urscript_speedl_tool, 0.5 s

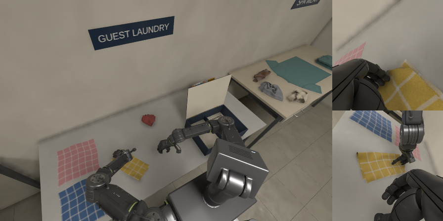R 34 953 430, 11 99 0, -99 11 -4, 24, tips 13 21 105, 17 58 105, 4 57 106, -11 58 102, -23 59 91. L -281 1102 450, -1 100 0, 81 1 -58, 60, tips 13 -3 105, 18 -76 105, 3 -77 105, -10 -77 102, -23 -78 91. Base. Camera 1116, 4 77 64, 100 -5 0

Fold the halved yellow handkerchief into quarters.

speedl(in_tool([0.000, 0.000, 0.000, 0.00, 0.00, 0.00]), a=5) # right
rq_move(179) # right
set_thumb([0.000, 0.000, 0.000]) # right
set_index([0.000, 0.000, 0.000]) # right
set_middle([0.000, 0.000, 0.000]) # right
set_ring([0.000, 0.000, 0.000]) # right
set_little([0.000, 0.000, 0.000]) # right
speedl(in_tool([0.000, 0.010, -0.001, 0.00, 0.00, 0.00]), a=5) # left
rq_move(116) # left
set_thumb([0.000, -0.010, 0.000]) # left
set_index([0.000, 0.015, 0.000]) # left
set_middle([0.000, 0.014, 0.000]) # left
set_ring([0.000, 0.015, 0.000]) # left
set_little([0.000, 0.016, 0.001]) # left
set_base([0.000, 0.000, 0.000])
